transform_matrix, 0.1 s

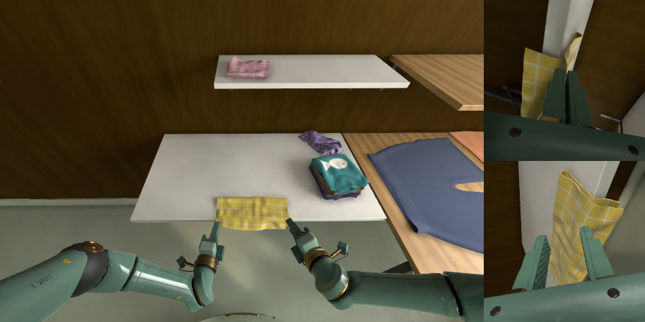R 387 -164 827, 86 26 -44, -32 -39 -86, 34. L 411 89 775, 97 -14 -21, 21 -1 98, 2. Base. Head 0 48. Camera 122 0 1444, 67 0 -74, 0 -100 0
right matrix: 0.397 -0.320 0.860 0.387 -0.883 -0.389 0.263 -0.164 0.250 -0.864 -0.437 0.827; gripper: 0.034
left matrix: 0.142 0.210 0.967 0.411 0.990 -0.014 -0.142 0.089 -0.016 0.978 -0.209 0.775; gripper: 0.002
base: 0.000 0.000 0.000
head: 0.002 0.836

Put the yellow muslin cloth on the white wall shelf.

right matrix: 0.487 -0.329 0.809 0.396 -0.812 -0.510 0.282 -0.150 0.320 -0.795 -0.516 0.833
left matrix: 0.142 0.209 0.968 0.411 0.990 -0.014 -0.142 0.089 -0.016 0.978 -0.209 0.775; gripper: 0.000
